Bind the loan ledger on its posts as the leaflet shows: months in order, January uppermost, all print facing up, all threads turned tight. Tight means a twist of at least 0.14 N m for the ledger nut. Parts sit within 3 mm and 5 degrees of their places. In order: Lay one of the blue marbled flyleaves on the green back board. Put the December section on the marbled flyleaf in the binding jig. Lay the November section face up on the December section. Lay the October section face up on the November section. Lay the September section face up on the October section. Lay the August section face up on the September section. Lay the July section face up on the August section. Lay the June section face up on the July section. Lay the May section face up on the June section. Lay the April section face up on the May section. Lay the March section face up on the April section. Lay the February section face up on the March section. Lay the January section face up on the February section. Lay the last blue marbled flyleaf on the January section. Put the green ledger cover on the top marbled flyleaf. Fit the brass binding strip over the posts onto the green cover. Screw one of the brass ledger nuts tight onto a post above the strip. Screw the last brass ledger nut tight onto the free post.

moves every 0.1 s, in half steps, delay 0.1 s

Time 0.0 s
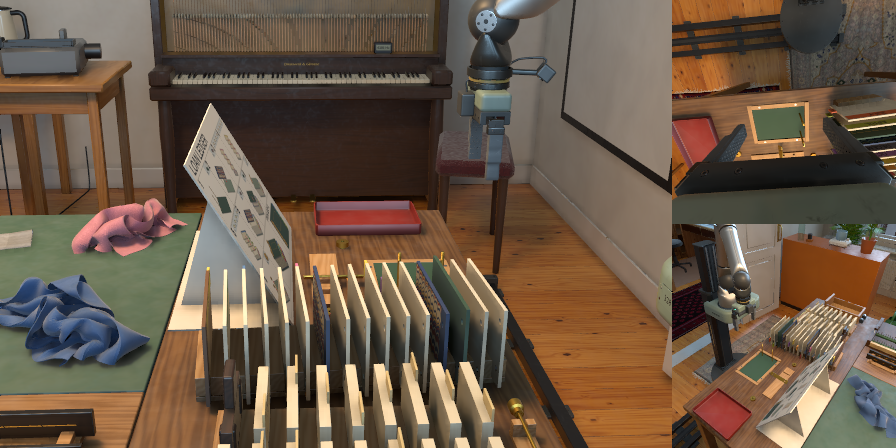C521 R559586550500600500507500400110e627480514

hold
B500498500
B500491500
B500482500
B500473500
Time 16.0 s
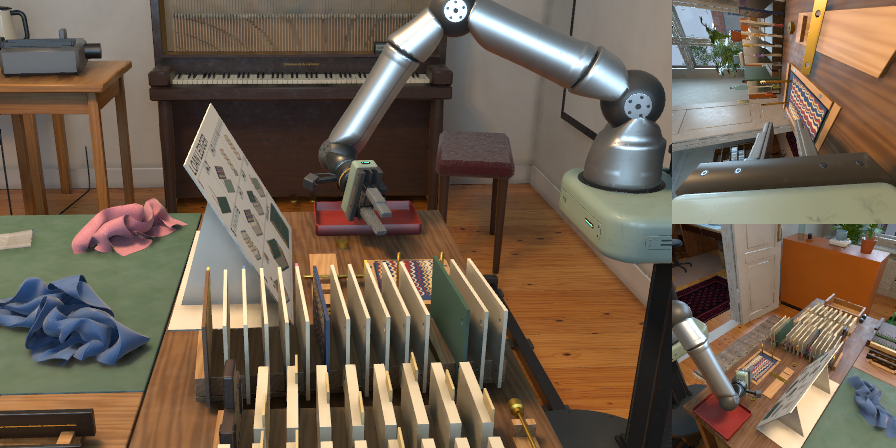C521 R521618576537531412474594523013e556529628

R500456476491494534500
R500462474491492534500
R500472462491492534500
R500480449491494534500
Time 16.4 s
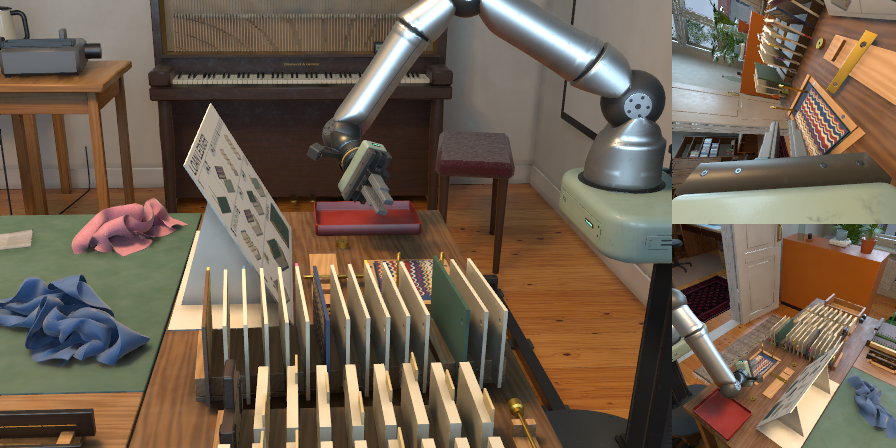C521 R521610569533535412450585515013e561521627

R503486441491494532500
R502492437491494534500
R502494435491494534500
R502492437493494533500
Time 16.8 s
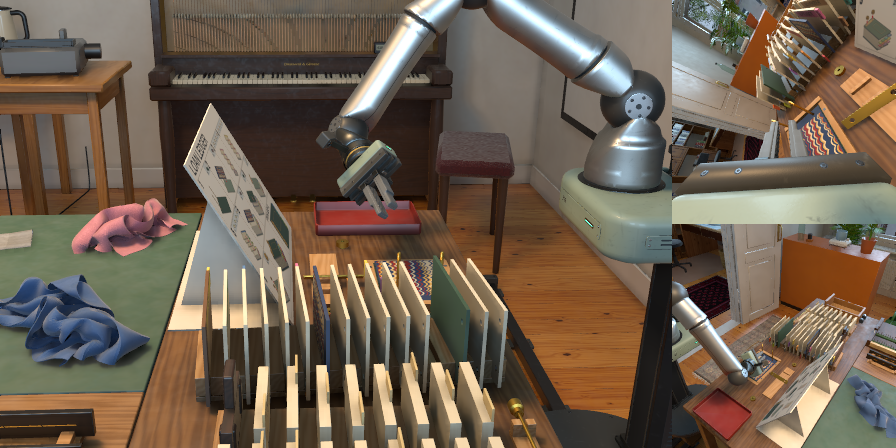C521 R522608555528536411429570506013e562518623

R502494437493494533500
R502494435491494534500
R502494435491494532500
R502494437491494532500
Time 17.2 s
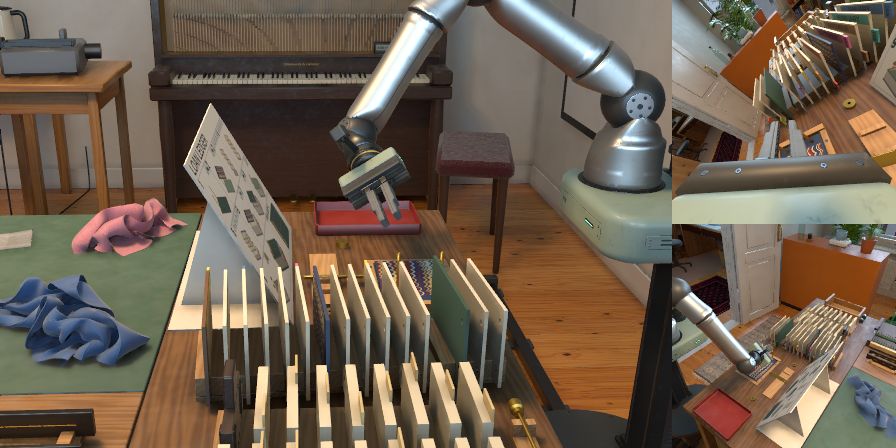C521 R522607542523537410415552499013e563517620

R503500439491494534500
R501506441491494534500
R501510443491494534500
R501512445493494533500
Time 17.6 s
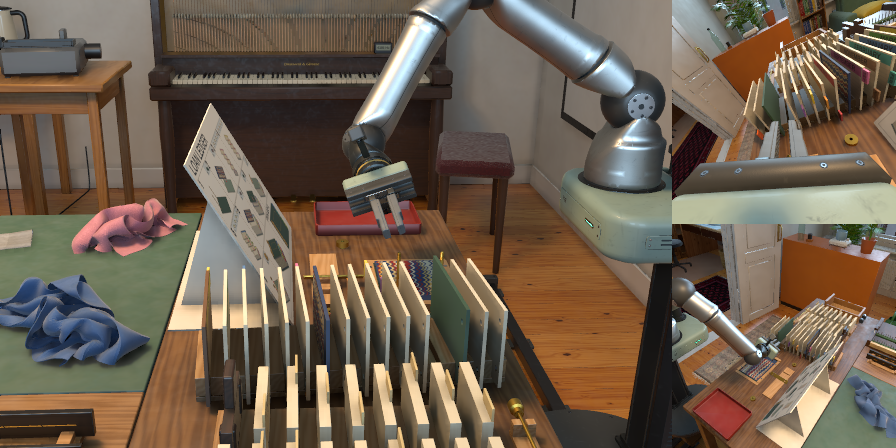C521 R523607527518536408404525491013e561519616

R502514449493494532500
R501514453493496530500
R501510465495498521500
R501506478496498513500
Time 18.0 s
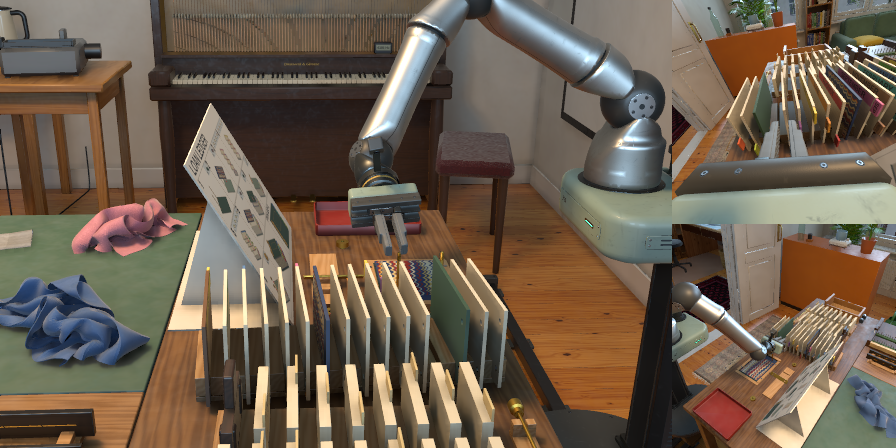C521 R523610517514535407401503487013e559522613

R500502490497498507500
hold
hold
R501502492
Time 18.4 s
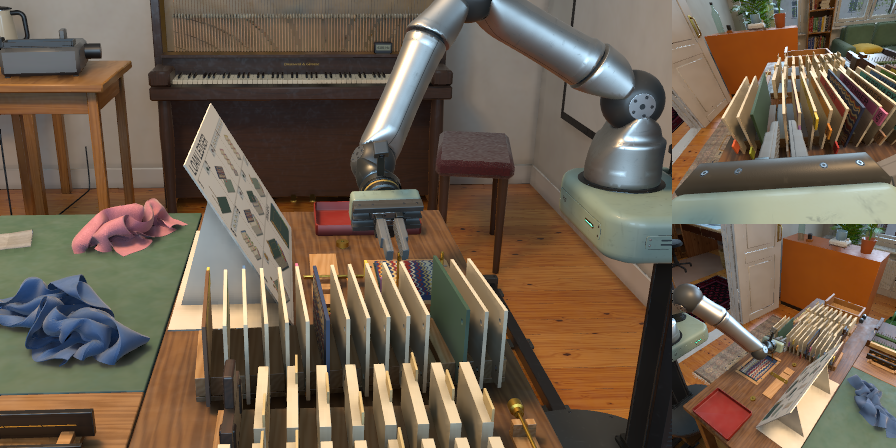C521 R523610516514534407401500486013e559523613

R501506484
R504510473
R503512467500502500500
R505512465
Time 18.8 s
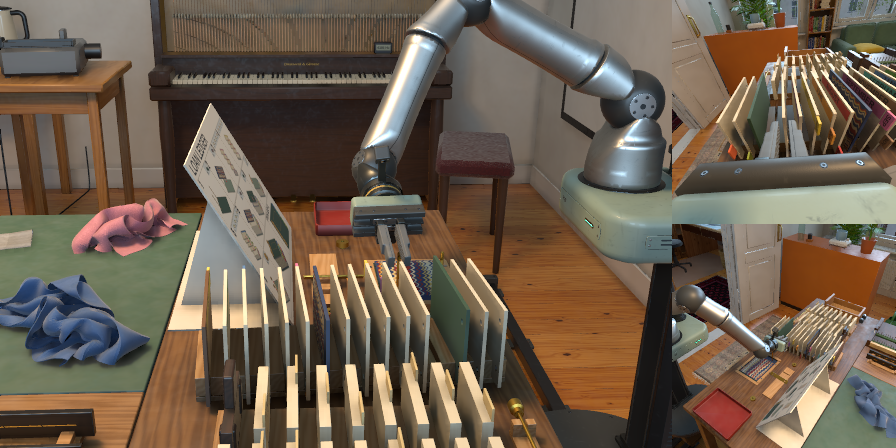C521 R524612510513534407401500486013e557526610

R505512467
R504510475
R501506484
R501502492
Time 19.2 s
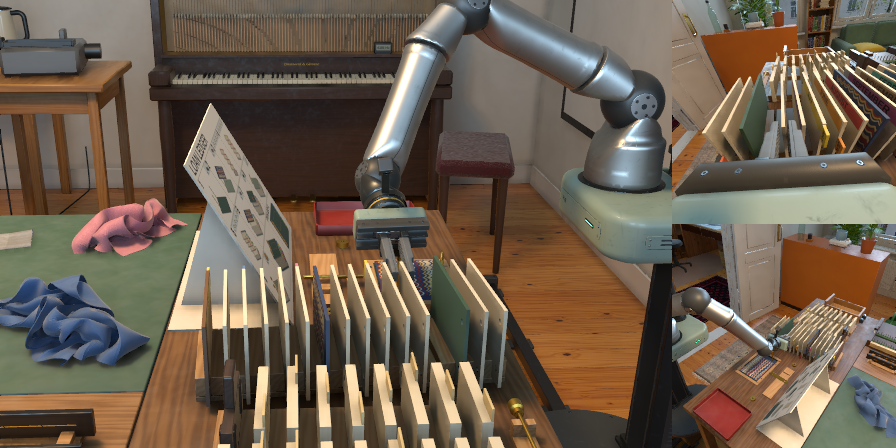C521 R525614505513534407401500486013e557528607

hold
hold
R500500500500500500487
hold
hold
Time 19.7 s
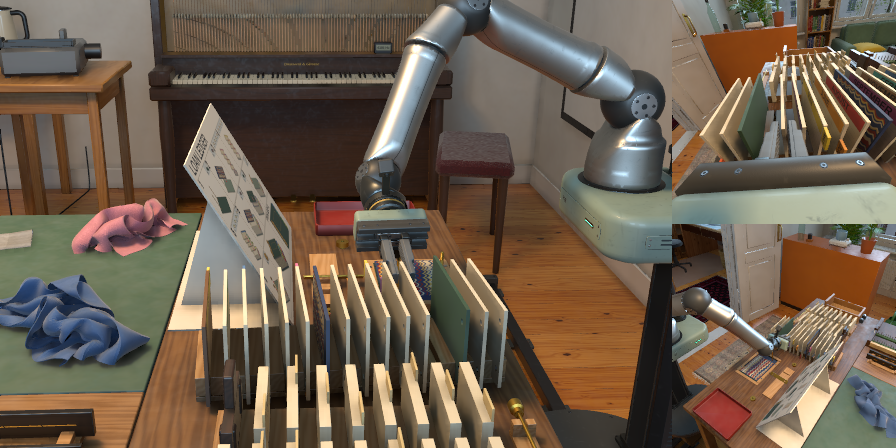C521 R525615504513534407401500486004e556528606

hold
R502500500
R508500501
R514500502
R525500504502498500500
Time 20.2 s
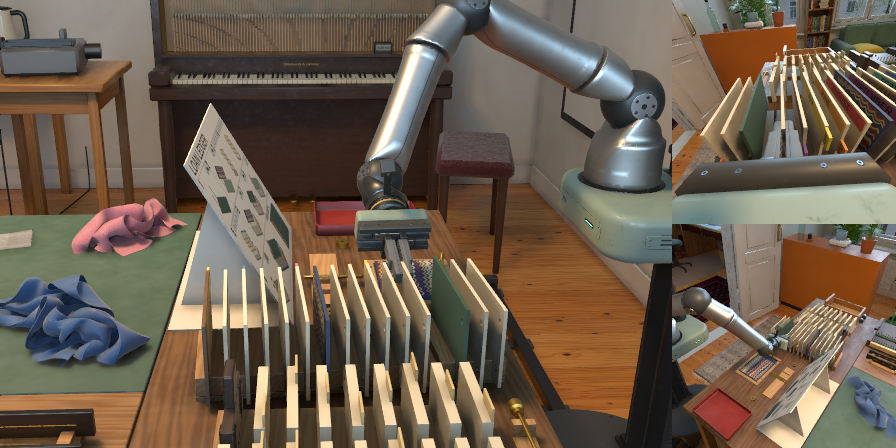C521 R525615504512534407401499487004e556528607

R535500505502496498500
R541500506
R539500504501494496500
R533500503
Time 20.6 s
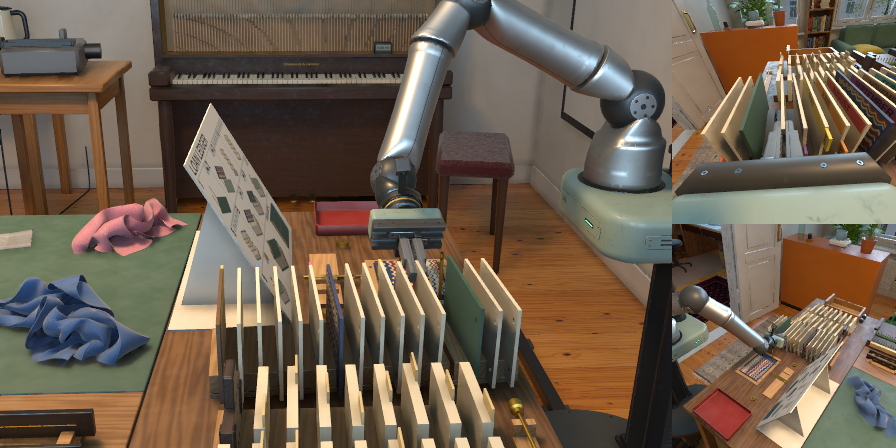C521 R532614505512534407401498487004e558525609

R527500502
hold
hold
hold
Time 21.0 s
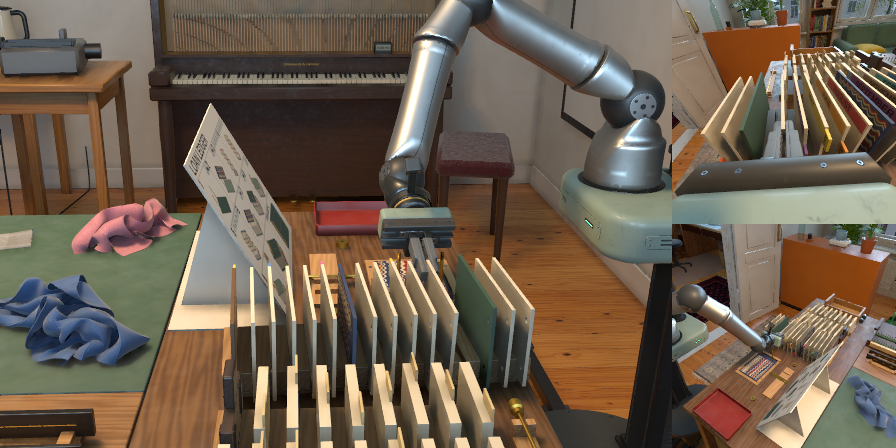C521 R534614505512534407401498486004e558525609

hold
hold
hold
hold
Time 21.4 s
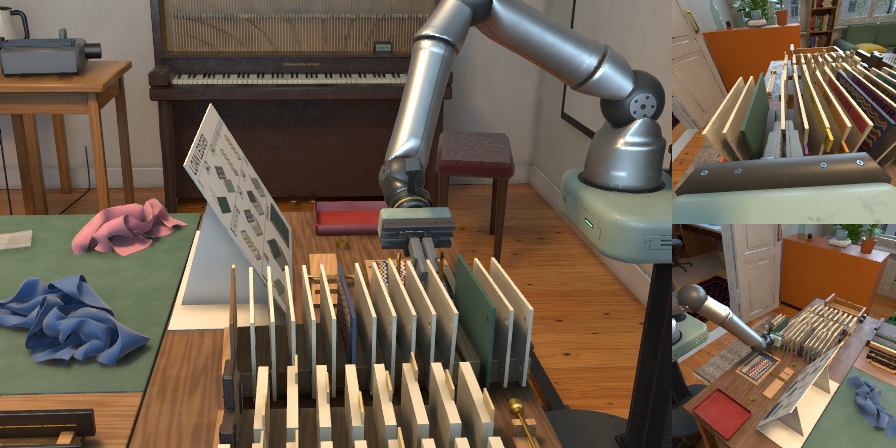C521 R534614505512535407401498486004e558525609

R510502498
R516502499
R525502502
R537502502501494496500
R541500504
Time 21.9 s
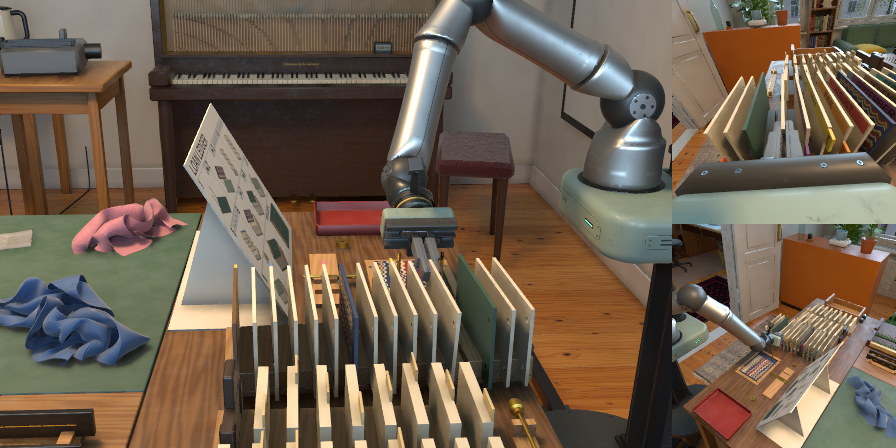C521 R537614506512534407401498486004e559524610

R545500505
R545500505
R539502504
R533502501
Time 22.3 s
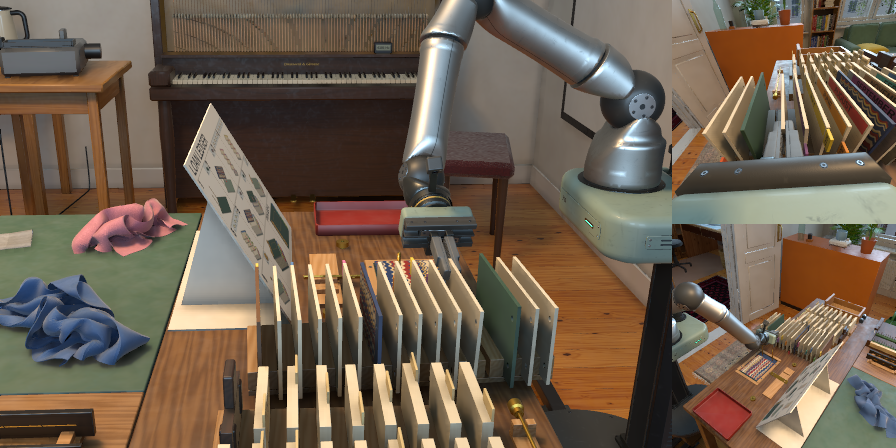C521 R545614507512535407401498486004e560522612

R520502501499498496500
R508502499499500496500
hold
hold
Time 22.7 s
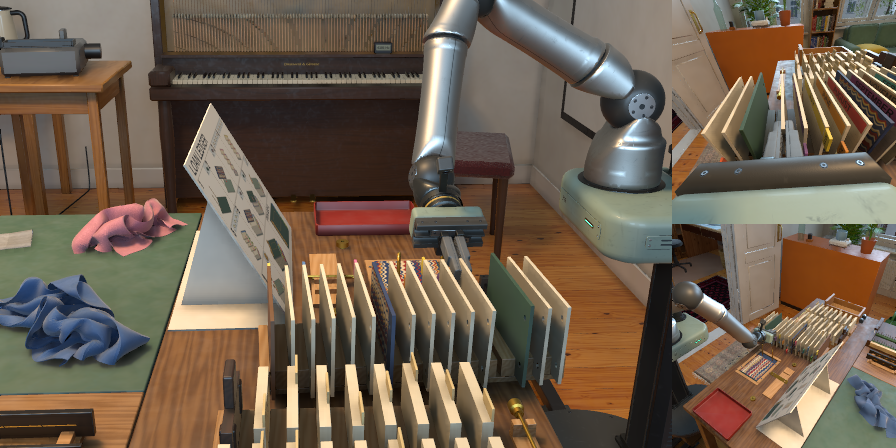C521 R547615507512534407401498487004e560522612

R504500499
hold
hold
R504494499
R504484499
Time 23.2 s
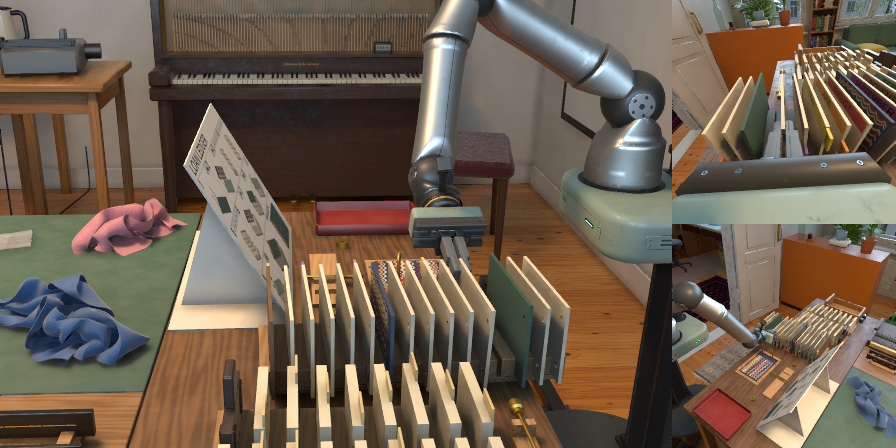C521 R547614507512534407401499487004e560521612

R505464503
R504446510
R500430524500498498500
R496420541
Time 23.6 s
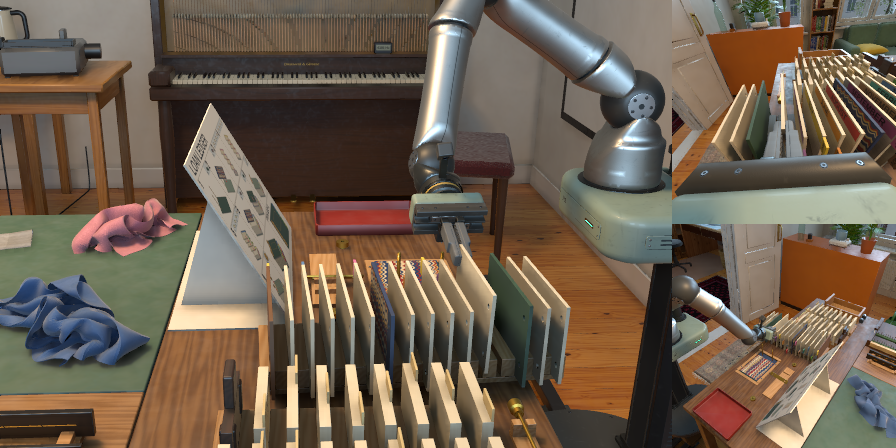C521 R547605509512535407401499486004e566512614

R492416554
R491418558
R489432558499500492500
R487450561499500484500
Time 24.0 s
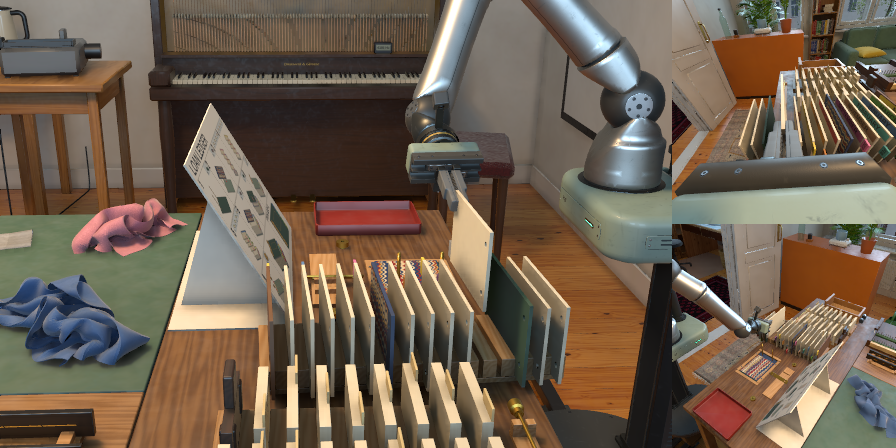C521 R545587521513535407401500486004e580499621

R482474566502500477500
R478492568503502469500
R478502566503502465500
R478506566502502463500
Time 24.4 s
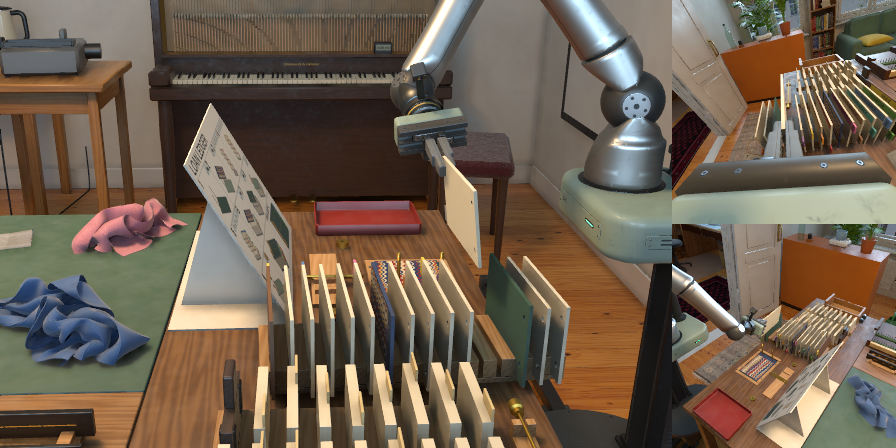C521 R541582536519534408403521488004e581497625

R480506566502500463500
R478506568502500463500
R478506566502502463500
R478506564505502465500
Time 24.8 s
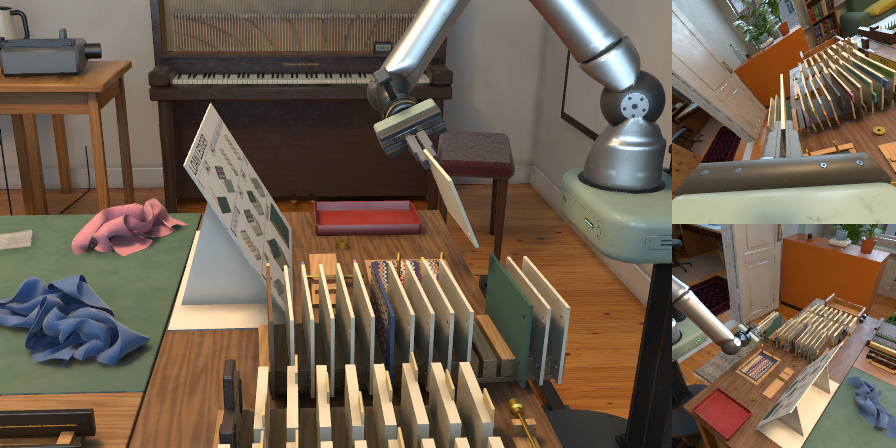C521 R537584549527530408411545489004e578501629

R478512556505502465500
R481520544502502463500
R482528529502502463500
R485534519502502463500
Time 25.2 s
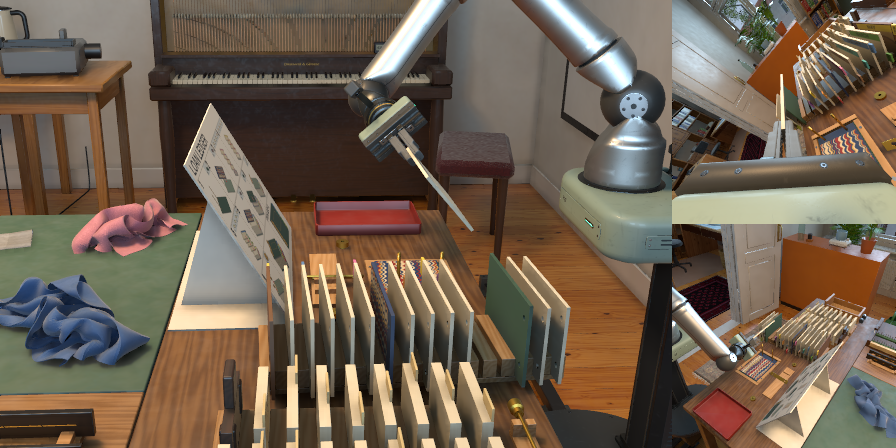C521 R532587562533523409430571492004e571509634

R486538512502500463500
R486540512505500465500
R485538510505502465500
R485536510502504463500
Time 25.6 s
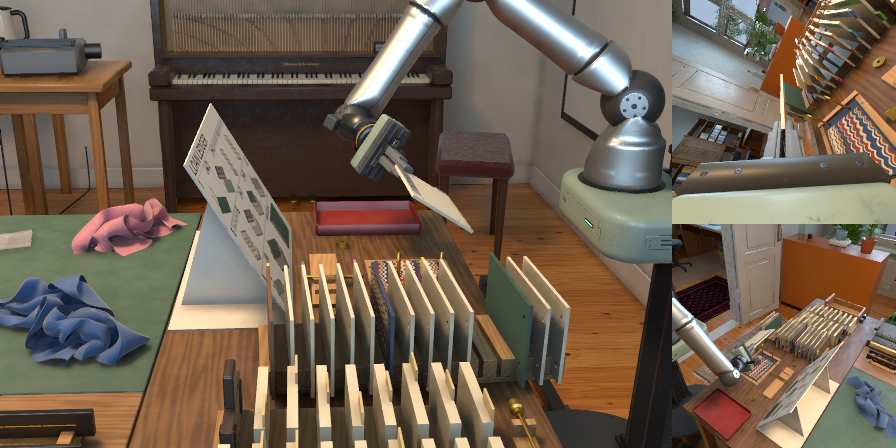C521 R529596565539516409452588495004e563520634

R484538513502502463500
R484538513502502463500
R485538510505502465500
R485538510503502465500
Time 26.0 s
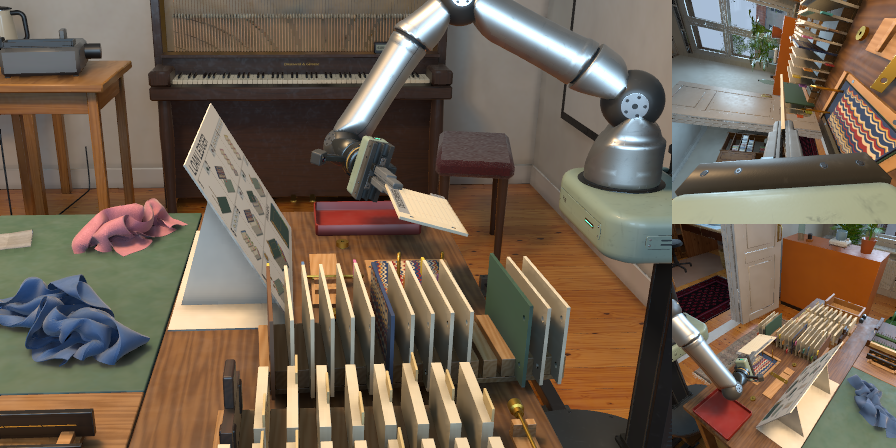C521 R525604568540507409479598498004e556531635

R487538510502502471500
R491536507503500479500
R494528503502500488500
R498520500
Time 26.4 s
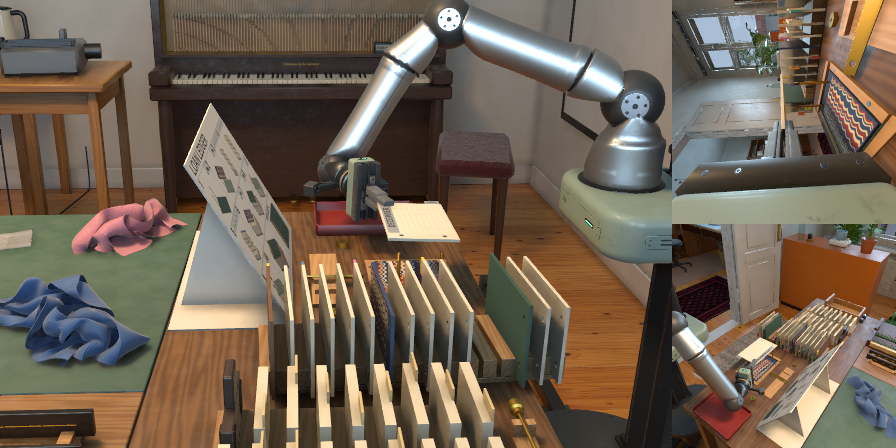C521 R523612570541501409499600500004e552541635

R500510500
R500504500
hold
hold
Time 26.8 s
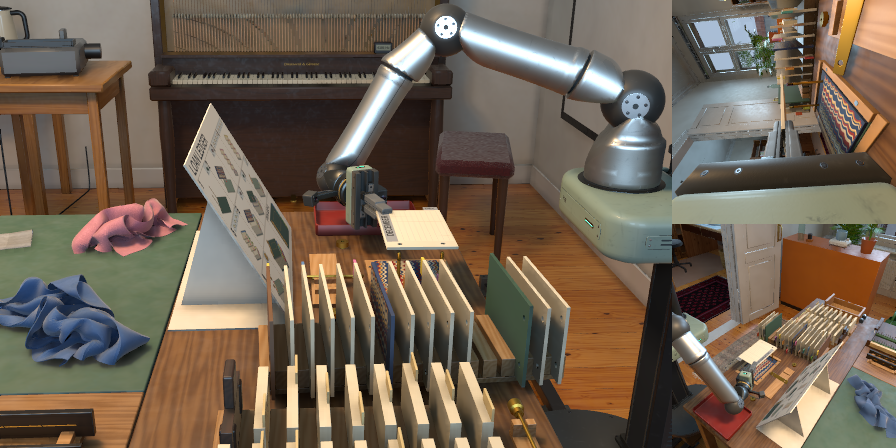C521 R522615570540501408499600500004e552542635

hold
R500502500498500498500
R500504502
R500506502502502498500
R500508500506502499500
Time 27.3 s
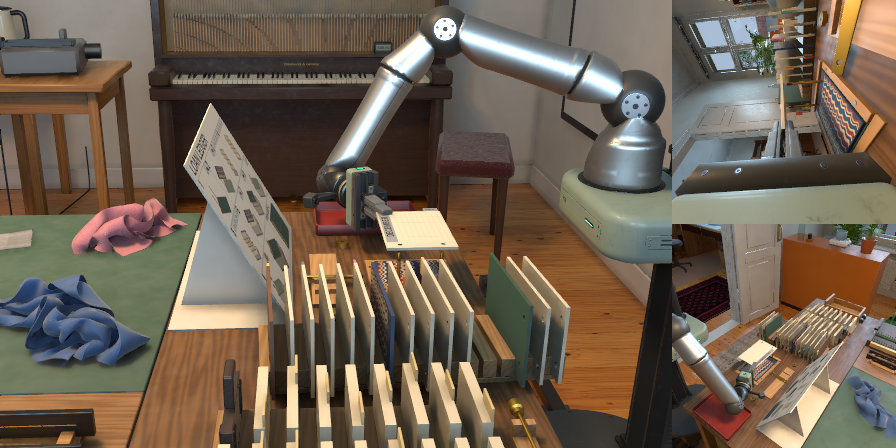C521 R522615570540500408500600500004e552543635

R500512500508500501500
R502514500510498500500
R504512499508500501500
R504508499506500501500
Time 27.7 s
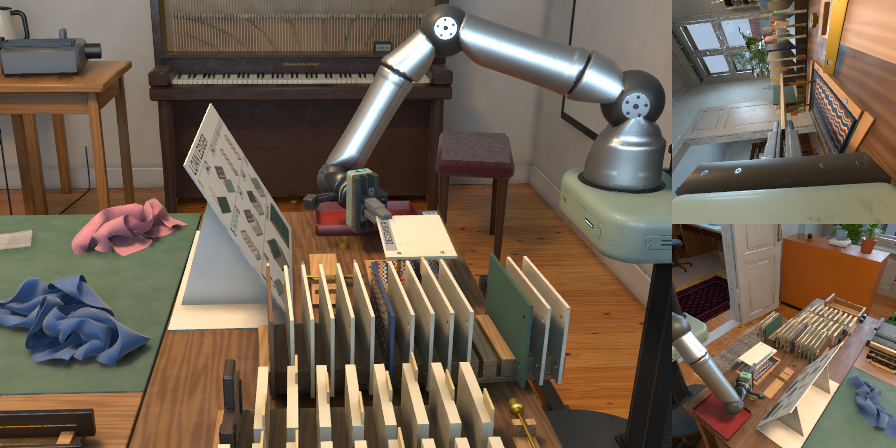C521 R523618570540506409500600507004e552541634

R498506500
R492510499506498499500
R496516499512500500500
R502522498518502501500
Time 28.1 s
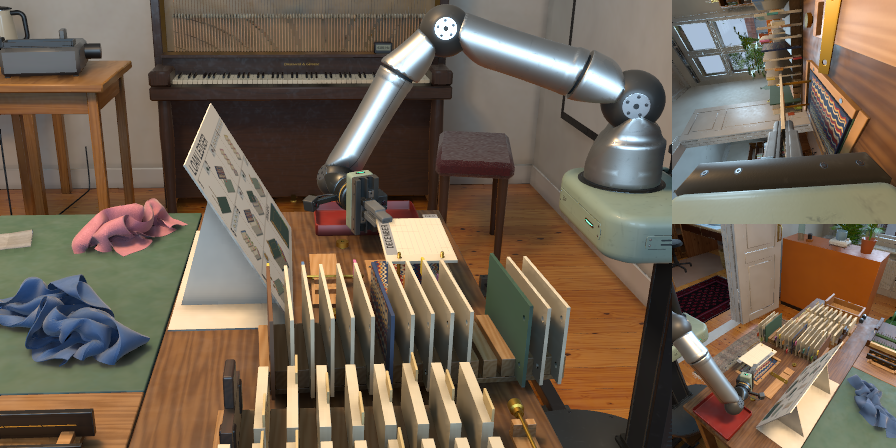C521 R522619570541507409500600508004e551542633

R504520497516500501500
R501522496516500501500
R499522496514500502500
R500520498512500500500
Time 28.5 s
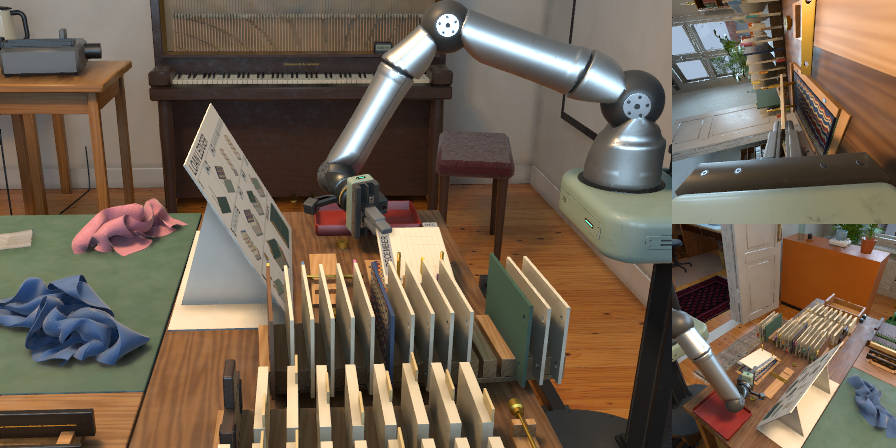C521 R523625569539521411499597523004e552539629

R500512498508500501500
hold
hold
hold
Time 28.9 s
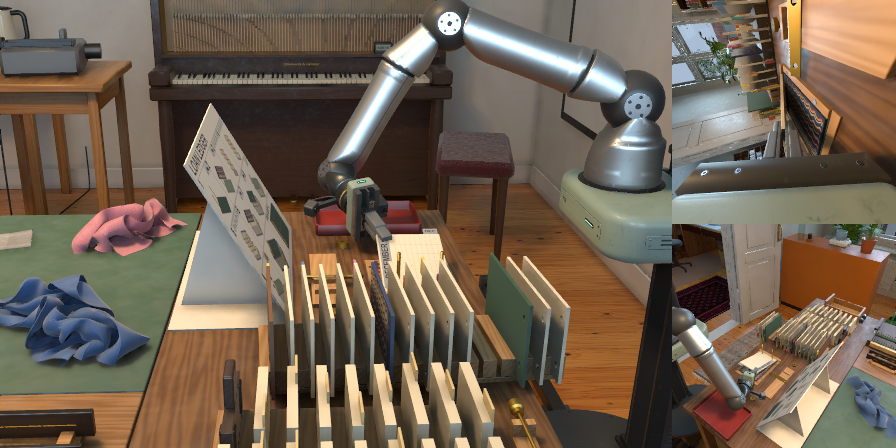C521 R523627569539526412498596527004e552538628

R500500500500500498540
R500500500500500500540
R500500500500500500540
R500500500500500500525
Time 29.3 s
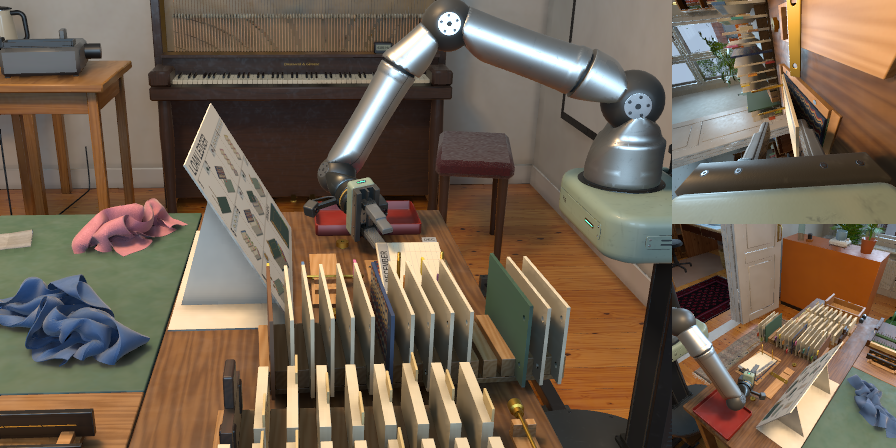C521 R523627569539526412498596527049e552538628

hold
hold
R499500504
R500500510
R498500523
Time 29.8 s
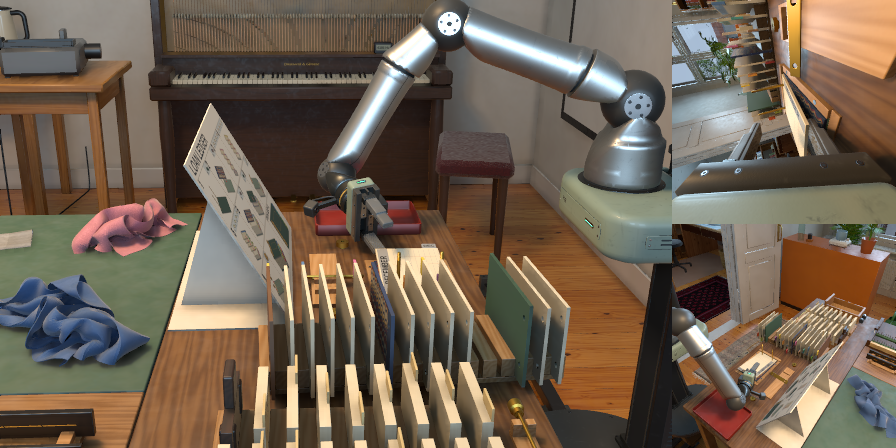C521 R522627570539526412498596527065e552538629

R496500537
R494494539498498502500
R494486529498498511500
R494476513497498519460
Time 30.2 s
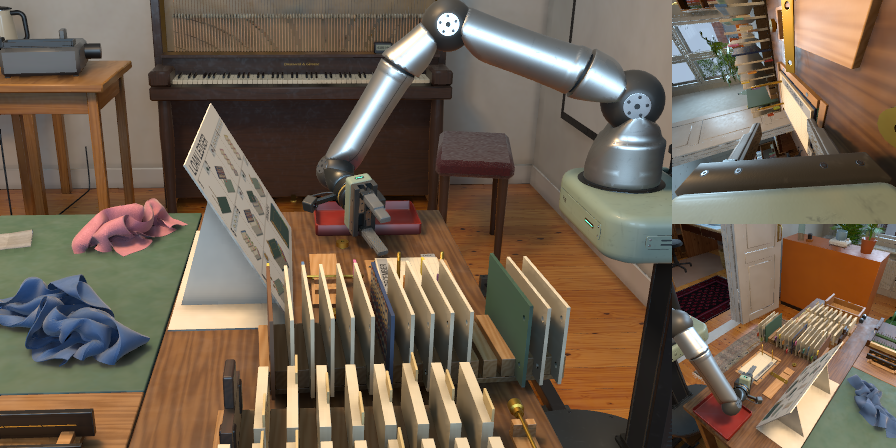C521 R521626577540526412496596527065e553538632

R493464495494494525460
R494458485493494532460
R493456481493494533484
R493456479491494534500
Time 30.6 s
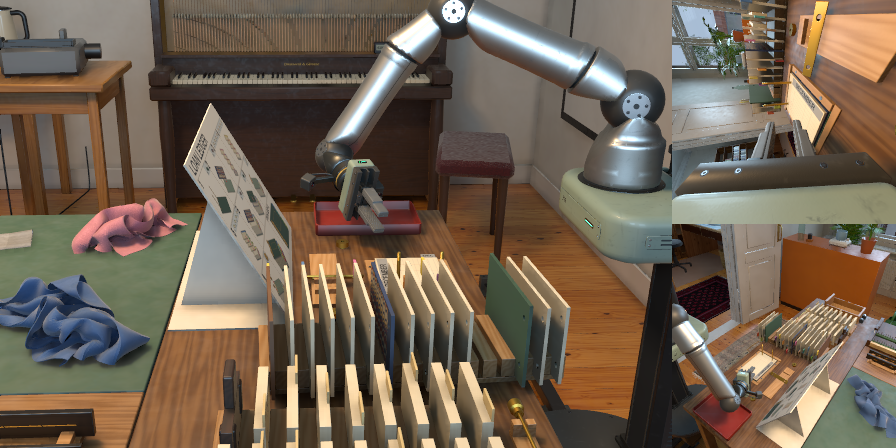C521 R520618576537530412475594522013e556529632

R492460473491494534500
R488466465493494533500
R485476454493494533500
R481486442491494534500
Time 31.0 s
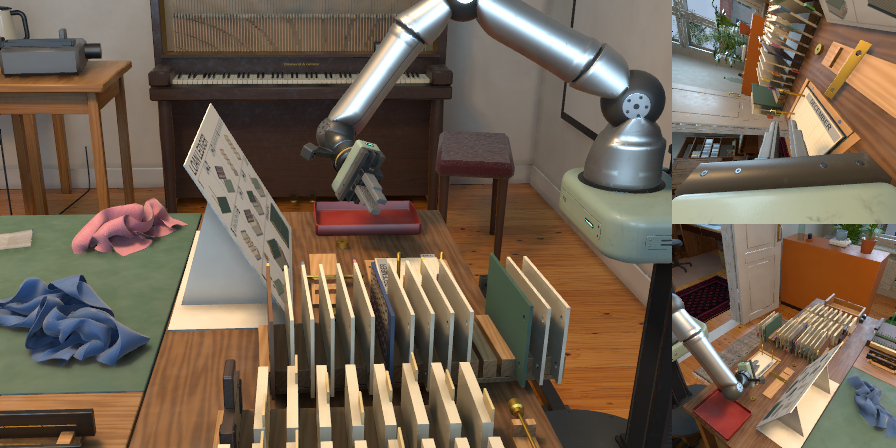C521 R518610569532534412450585515013e559523630

R480490436491494534500
R480492434493494532500
R480494434493496532500
R479494432491496534500
